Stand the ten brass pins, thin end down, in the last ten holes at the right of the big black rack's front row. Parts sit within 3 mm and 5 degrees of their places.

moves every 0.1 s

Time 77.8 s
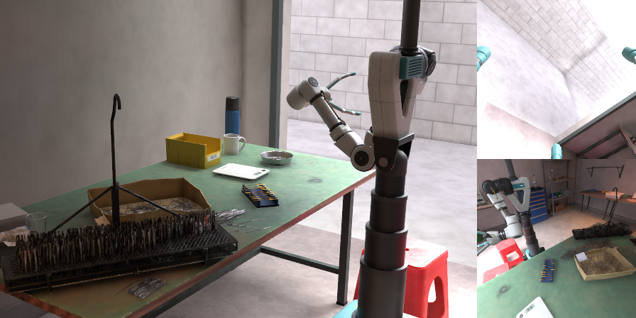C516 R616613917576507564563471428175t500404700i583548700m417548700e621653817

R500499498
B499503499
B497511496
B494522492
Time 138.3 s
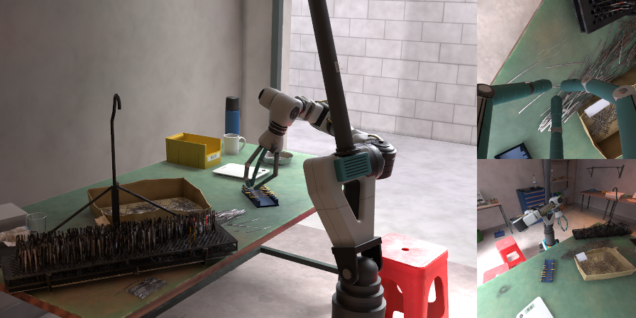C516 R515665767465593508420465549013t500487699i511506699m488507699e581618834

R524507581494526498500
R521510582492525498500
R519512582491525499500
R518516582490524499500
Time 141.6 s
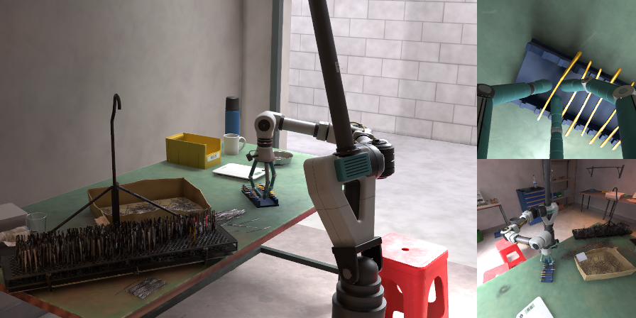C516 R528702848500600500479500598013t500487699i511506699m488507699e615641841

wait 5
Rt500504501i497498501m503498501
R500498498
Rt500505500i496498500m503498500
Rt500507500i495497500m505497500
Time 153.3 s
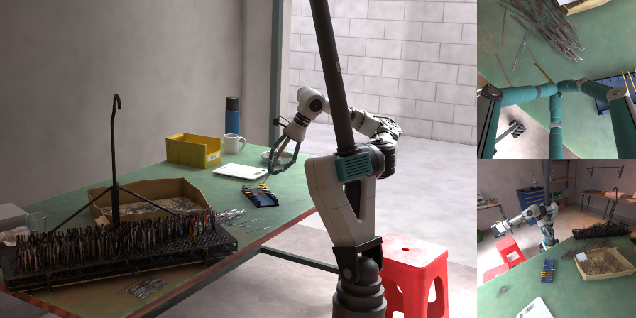C516 R532664804455589503531512594000t500495699i507503700m493503700e641635838

R475477422528458486500e391460514
R474480420525456487500t500500501e391459502
R473484419522454489500e396461490
R472487419519453490500e409455480
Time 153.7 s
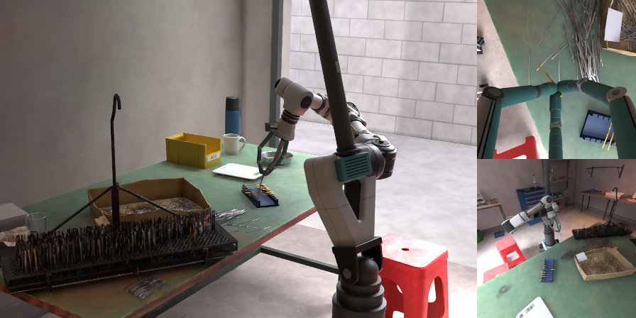C516 R524658778464593510481483597001t500495700i507503700m493503700e603621839

R470490420516451493500t500501499e420460473
R469492421514450495500
R468496423512450498500
R466499425511449500500
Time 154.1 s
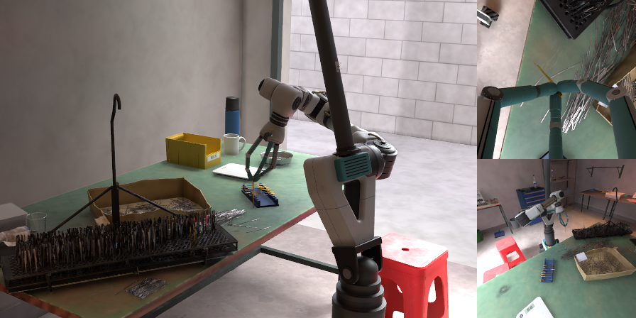C516 R514656752465593505432471567000t500495699i507503700m493503700e575608829

R463502427510449504500
R461504429509449506500
R458508432508450509500
R454511436507451511500e461521475
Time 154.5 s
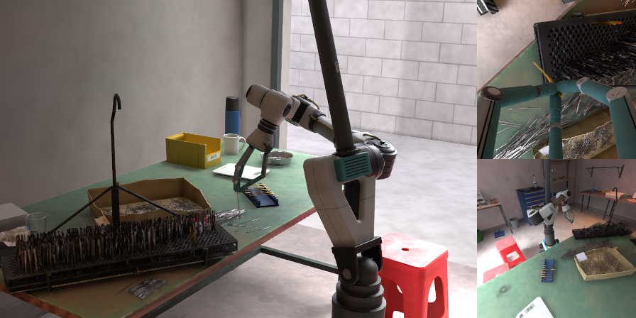C516 R501658729459591493410461516000t500495699i507503700m493503700e556610817

R451515440506456512500
R450517445505462512500
R452518454504470511500
R458517463503478509500
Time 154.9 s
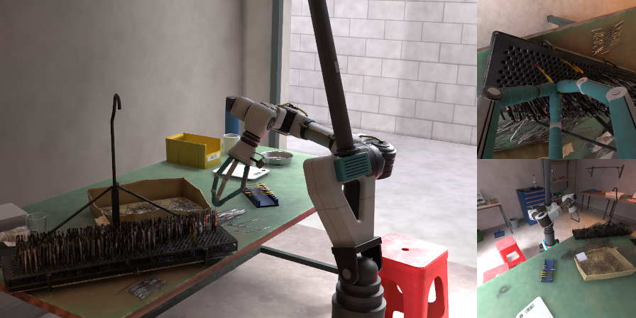C516 R484663710454586480417450476000t500495699i507503700m493503700e544617808

R467513474502487506500
R477509482
R487505490500497502500
R494502495
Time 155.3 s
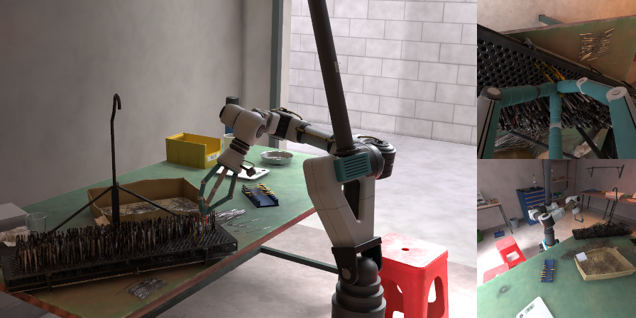C516 R477666704453585477421447469000t500495699i507503700m493503700e539620803

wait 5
R500500499
hold
hold
R500501498
